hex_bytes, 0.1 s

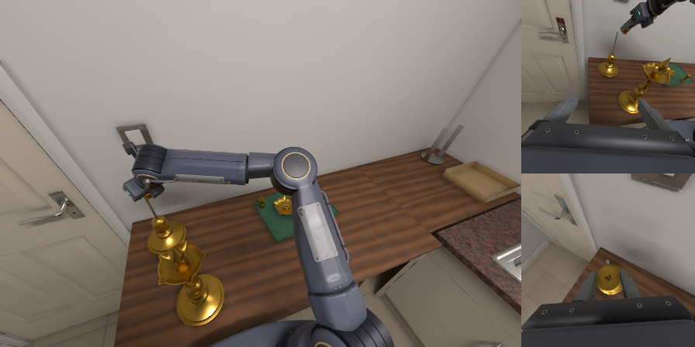R -354 455 433, -51 78 36, 58 0 81, 41. L -365 430 16, -5 59 80, 98 -11 14, 110. Base. Head -19 41. Camera 1597, 0 66 75, 100 0 0

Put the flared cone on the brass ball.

86B803856800800800B7A7FF8057FD800800800000800800800800800
